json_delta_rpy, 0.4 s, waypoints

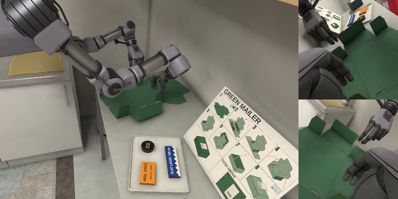R 541 -119 115, -3 5 -100, -1 100 6, 37, tips 15 19 124, 23 71 126, 5 72 125, -11 40 66, -27 37 59. L 536 129 116, -2 -4 -100, -2 100 -4, 34, tips 15 -22 124, 23 -71 125, 5 -72 125, -11 -40 66, -27 -38 59. Base. Camera -20 -855 722, 46 66 -59, 85 -53 7

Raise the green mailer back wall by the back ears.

{"right": {"position": {"x": 16.8, "y": 14.4, "z": 1.5}, "rotation": {"roll": -2.6, "pitch": 0.2, "yaw": 0.3}, "grip": 0.38, "thumb": {"thumb_x": 0.0, "thumb_y": 1.5, "thumb_z": -0.5}, "index": {"index_x": 0.2, "index_y": 1.6, "index_z": 0.3}, "middle": {"middle_x": 0.0, "middle_y": 0.8, "middle_z": 0.3}, "ring": {"ring_x": 0.0, "ring_y": 0.0, "ring_z": 0.6}, "little": {"little_x": 0.1, "little_y": 0.7, "little_z": 0.2}}, "left": {"position": {"x": 16.6, "y": -13.6, "z": 1.4}, "rotation": {"roll": 2.4, "pitch": 0.7, "yaw": 0.0}, "grip": 0.38, "thumb": {"thumb_x": 0.0, "thumb_y": 1.7, "thumb_z": 0.4}, "index": {"index_x": 0.2, "index_y": -1.0, "index_z": 0.5}, "middle": {"middle_x": 0.0, "middle_y": -0.6, "middle_z": 0.5}, "ring": {"ring_x": 0.0, "ring_y": 0.0, "ring_z": 1.1}, "little": {"little_x": -0.1, "little_y": 0.7, "little_z": 0.4}}}
